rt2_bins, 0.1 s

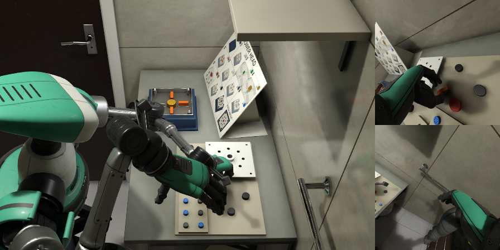R 439 -272 485, 0 0 -100, 100 0 0, 96, tips 15 -12 123, 21 106 124, 4 106 125, -13 107 122, -28 104 102. L 557 114 48, 1 2 -100, -72 -70 -2, 26, tips 15 -26 124, 24 -67 126, 6 -67 125, -10 -40 66, -21 -39 59. Base. Camera 427 -762 1154, 1 72 -69, 100 -1 1

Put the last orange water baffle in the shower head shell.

0 128 128 128 128 128 128 0 128 128 128 128 128 128 128 128 128 128 128 128 128 128 128 128 128 124 128 128 128 180 128 128 128 128 129 128 128 129 128 128 128 128 128 128 128 128 128 128
